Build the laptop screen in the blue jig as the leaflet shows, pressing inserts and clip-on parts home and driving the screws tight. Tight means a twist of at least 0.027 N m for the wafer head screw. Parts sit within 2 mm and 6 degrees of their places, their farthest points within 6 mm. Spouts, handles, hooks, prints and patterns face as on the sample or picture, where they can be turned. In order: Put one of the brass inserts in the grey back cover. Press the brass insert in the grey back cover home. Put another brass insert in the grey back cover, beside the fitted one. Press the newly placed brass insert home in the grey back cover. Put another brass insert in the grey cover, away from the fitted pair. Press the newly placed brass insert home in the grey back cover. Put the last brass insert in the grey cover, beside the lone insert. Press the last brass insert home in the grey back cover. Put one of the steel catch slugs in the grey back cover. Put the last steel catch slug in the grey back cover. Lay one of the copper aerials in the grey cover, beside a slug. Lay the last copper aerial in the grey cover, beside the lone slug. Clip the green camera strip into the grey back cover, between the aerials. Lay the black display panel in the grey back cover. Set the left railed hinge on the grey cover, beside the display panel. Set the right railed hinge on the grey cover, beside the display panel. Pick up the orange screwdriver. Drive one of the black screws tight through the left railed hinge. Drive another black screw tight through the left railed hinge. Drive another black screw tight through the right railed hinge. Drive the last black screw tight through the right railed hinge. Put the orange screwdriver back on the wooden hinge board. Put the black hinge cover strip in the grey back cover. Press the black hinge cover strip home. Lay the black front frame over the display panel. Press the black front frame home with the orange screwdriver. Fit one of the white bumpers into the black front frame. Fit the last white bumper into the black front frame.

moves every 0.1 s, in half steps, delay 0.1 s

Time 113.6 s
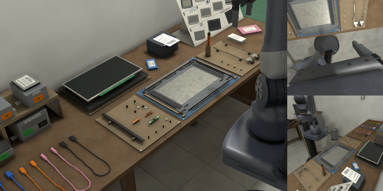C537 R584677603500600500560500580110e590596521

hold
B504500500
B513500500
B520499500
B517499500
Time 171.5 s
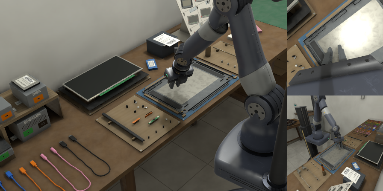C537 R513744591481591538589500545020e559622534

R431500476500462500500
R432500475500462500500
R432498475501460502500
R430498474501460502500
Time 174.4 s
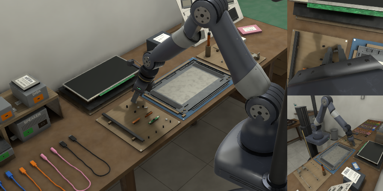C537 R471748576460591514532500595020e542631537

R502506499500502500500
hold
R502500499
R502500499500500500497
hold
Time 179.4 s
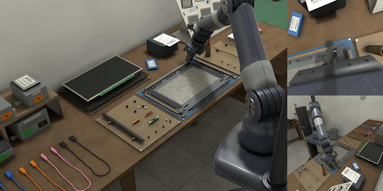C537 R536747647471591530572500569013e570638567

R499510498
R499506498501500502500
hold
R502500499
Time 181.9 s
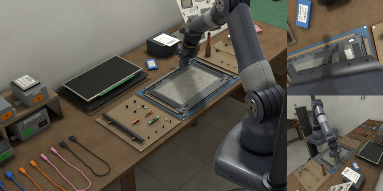C537 R526746631481596520576502564021e563635561

R443496409476512484500
R443496409476512484500
R444498411477510486500
R443498409477510486500
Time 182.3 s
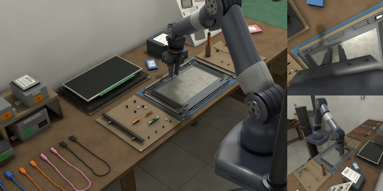C537 R514745612493600504582503557021e555633554

R444496411477510486500
R445496408477510486500
R446496410477510486500
R443498409474512485500
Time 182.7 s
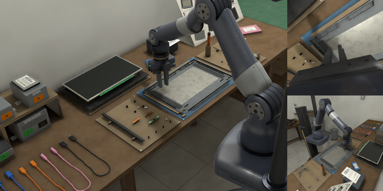C537 R502745592504599487586503550021e546635550

R445498413477512486500
R446498416477510486500
R456496428480508489500
R465500445483508490500
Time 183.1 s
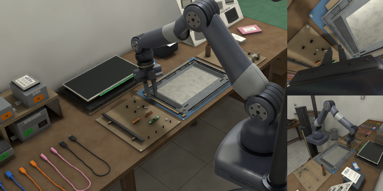C537 R490745572514594469591500542021e536640547

R479506466
R490514482496502500500
R499510492
hold
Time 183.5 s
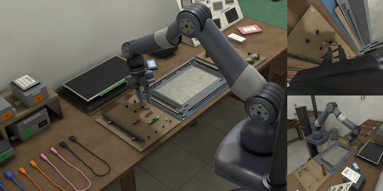C537 R484746564517591462592499539021e531644546

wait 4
R503498501
hold
R503498501
hold
hold
hold
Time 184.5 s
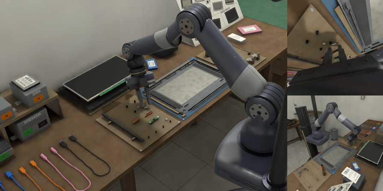C537 R484747564517591461592500539021e531644546

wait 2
R502504499500502500500
R502512499500506500500
R502514499500506500500
R502512499500504500500
hold
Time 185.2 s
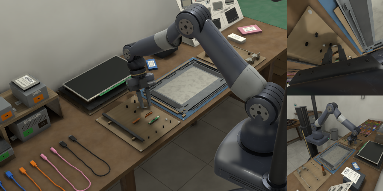C537 R484749564515591461593500536021e531645547

R502502499500502500500
R502498499500502500497
hold
R502498499500500500497
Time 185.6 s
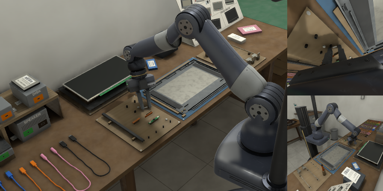C537 R484750564515591460594499534018e530645547

hold
R502500499501500502497
hold
R503498501500500500497
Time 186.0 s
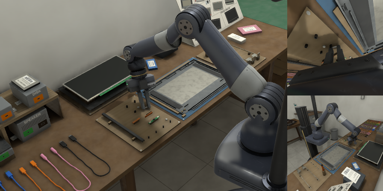C537 R484750564515591460594500534014e530645547

hold
hold
R502498499500500500497
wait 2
R502486499
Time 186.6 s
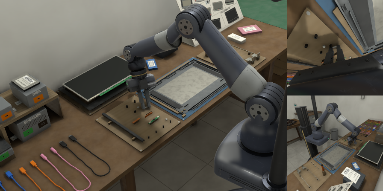C537 R484750564515591460594500534013e530645547

R503474501500498500500
R507472517500490500500
R509478535500482500500
R512486554500476500500
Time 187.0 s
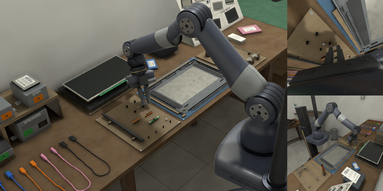C537 R485745566517591461592499539013e531644547

R514494563500470500500
R515500565500468500500
R514500563500468500500
R514498562500470500500
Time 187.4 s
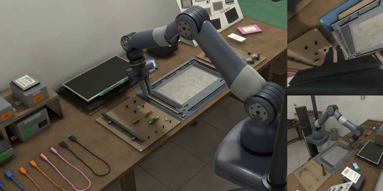C537 R487744580525591466581500558013e530649552

R514500562500476500500
R511502561500488500500
R508504560
R506510539
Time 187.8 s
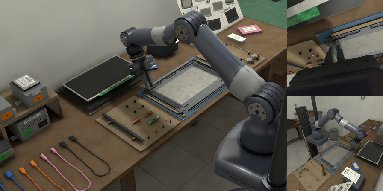C537 R489745594530590469572500569013e529656558

R502516514
R501512502
R501504502503498501500
hold
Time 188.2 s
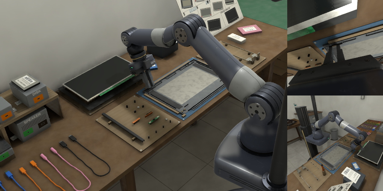C537 R490747597530590469572500569013e529661562

hold
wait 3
R501504497
R501508497500502500500
R502510499
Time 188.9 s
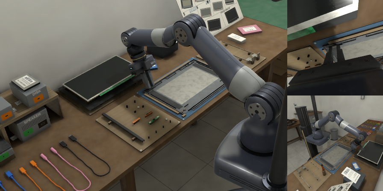C537 R490748597530591470572499570013e529661561

R503506501
R502502499
R502500499
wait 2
R502498499500500500505
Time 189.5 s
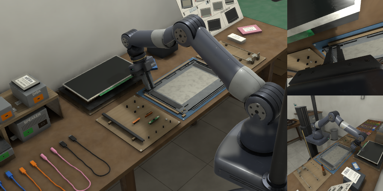C537 R490749597529591470572499569013e529661562

hold
hold
hold
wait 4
R499486492
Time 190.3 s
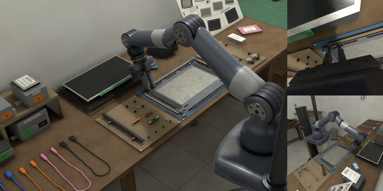C537 R490749597530591470572499569018e529661562

R497476482501500502528
R487480460508498509500
R479488437519498518500
R472492414523498523500
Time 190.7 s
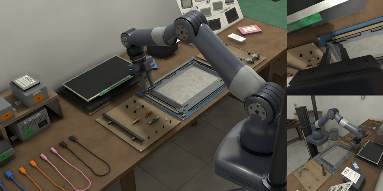C537 R488746591525593474572500570035e529656558

R469492402524500525500
R467494399526500526500
R466492397526500526500
R467492399525498526500
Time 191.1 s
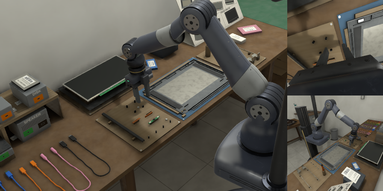C537 R481745570508599493571499570046e534638541

R469494402525498526500
R473494413524498525500
R478496429520500522500
R486502452513500514500
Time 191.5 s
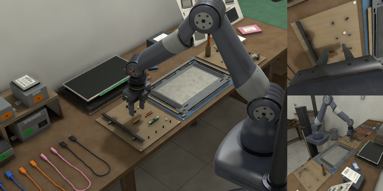C537 R474744550489599511570500571046e539628524

R493508473
R495506489
hold
hold
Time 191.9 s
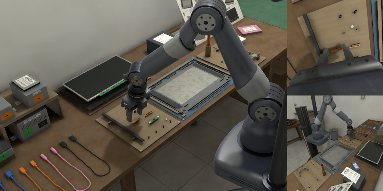C537 R472745545485598515570500571046e539627520

hold
R503498501
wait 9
R503506501
R503510501500502500500
R503512501
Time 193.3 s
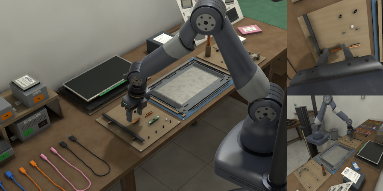C537 R472745545485598515570500571046e538627520

R503510501500502500500
R503506501
hold
hold
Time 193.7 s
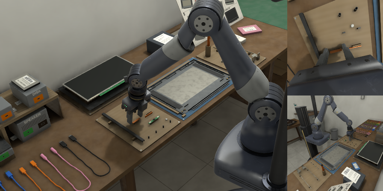C537 R473748545485598515571500570046e537628520

R502498499500500500496
hold
R500498500500500500496
hold
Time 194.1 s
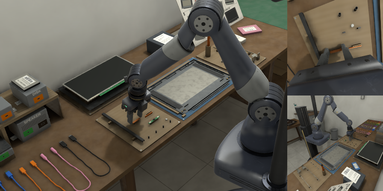C537 R473748545486598515571500570042e537628520

R503500501500500500496
hold
R503498501500500500496
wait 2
R502500499500500500510
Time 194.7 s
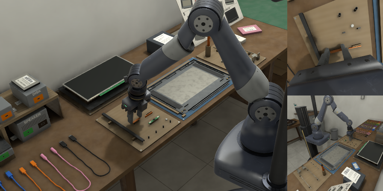C537 R473748545486598515571500570039e537628520

R502500499500500500507
hold
hold
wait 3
R501498502500500500496
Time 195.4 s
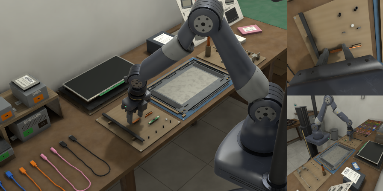C537 R473748545486598515571500570046e537629520

hold
R502498499501500502496
hold
R502500499500500500496
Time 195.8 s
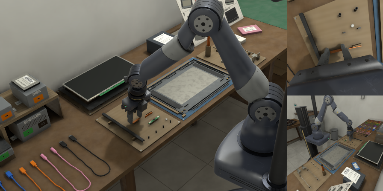C537 R473748545485598515571500570040e537628520

hold
R503498501498500501496
hold
R501500502500500500500
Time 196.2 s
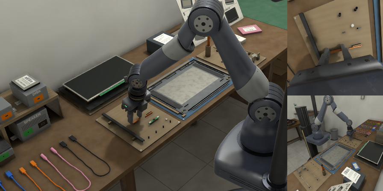C537 R473748545485598515571500570039e537628520

hold
hold
R507488506
R513478516
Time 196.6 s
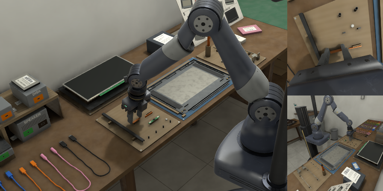C537 R473748545486598515571500570039e537629520

R529480542503500503500
R545492568504500505500
R556496585507500506500
R562498593507502506500
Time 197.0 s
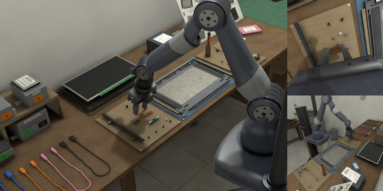C537 R480745556483597517571500570039e542626523

R563498595508502508500
R563500595508500508500
R563498595509500505500
R563498595509500505500
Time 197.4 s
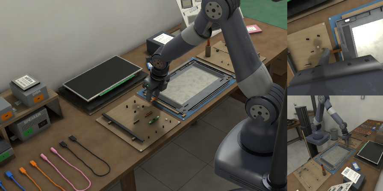C537 R493745577478595522572501570039e549624531

R562498593507500506500
R563498595507502506500
R561498596507502506500
R563500595507500506500
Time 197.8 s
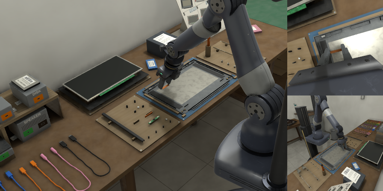C537 R506744597474593526572500569039e556625540

R563500595509500505500
R562498593509500505500
R560498594508500508500
R557498595508500508500
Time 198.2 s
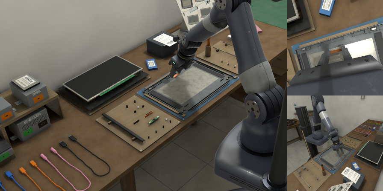C537 R519744618470590531572500569039e562627549

R543500588
R528502579
R513510549
R506518524
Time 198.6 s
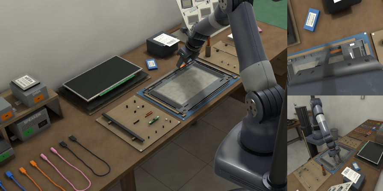C537 R527745637468589533572500569039e567633560

R501512506
hold
hold
hold
hold
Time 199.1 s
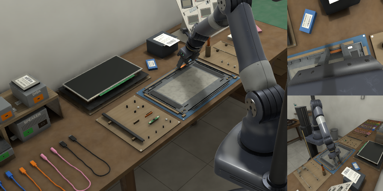C537 R527747638468589533572500569039e567635563

hold
hold
R499500498
hold
hold
R501498497
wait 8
R502504499
R501508497
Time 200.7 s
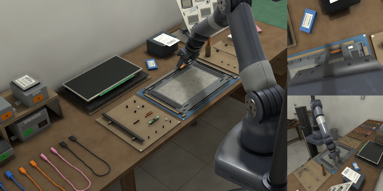C537 R527747638468589533572500569039e566635562

R501508497
R500506500
hold
hold
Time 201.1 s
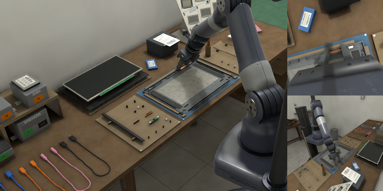C537 R527749638468589533572500569039e566636563

hold
R501500497502500499510
R501500497502500499505
hold
R501500497
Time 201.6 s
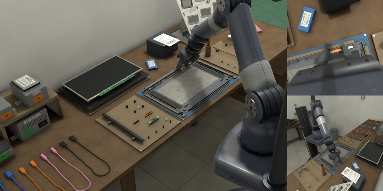C537 R527749638468588534572499569044e566636563

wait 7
R501484497
R496470491498500501503
R484470468497500497500
R470484441493500494500
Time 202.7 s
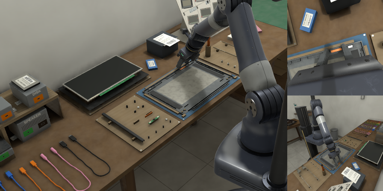C537 R527746637468588534572500569045e566634561

R459494420490500491500
R453498407489500490500
R450498400489500490500
R449498398488500488500
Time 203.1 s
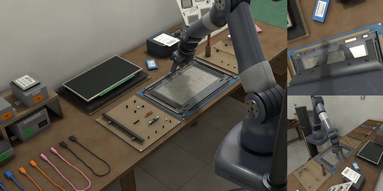C537 R518744621473592528572500569047e562629553

R450500400486500488500
R451500401487502490500
R451498401487502490500
R449498398486500488500
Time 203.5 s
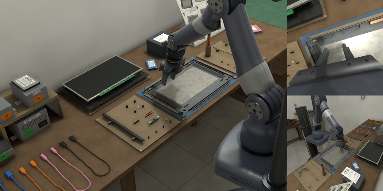C537 R508744599482596520573500569047e556626543

R448500400487500490500
R449500402487500490500
R448498400487500490500
R452498403487500490500
